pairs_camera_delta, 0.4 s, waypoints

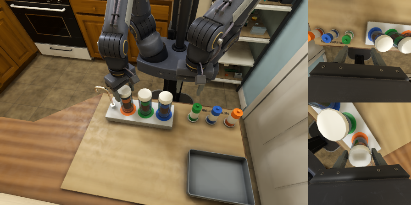R -121 -38 641, 0 58 81, -66 61 -44, 67. L 128 -45 580, -1 59 81, -99 -14 9, 64. Base. Camera 660, 1 -58 -81

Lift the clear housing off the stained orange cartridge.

R: position x=+0 y=+0 z=+1 rotation rx=+0.0 ry=+28.2 rz=+39.8 | L: position x=+0 y=+0 z=+0
